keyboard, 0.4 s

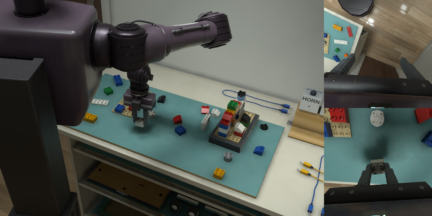R -75 916 1133, 0 100 0, 95 0 -30, 30. L -605 535 1281, 0 100 0, -99 0 13, 110. Base. Camera 991, 0 60 80, 100 -1 0

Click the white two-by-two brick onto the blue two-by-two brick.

R> a58 r18 w81 e4 x10 L> a1
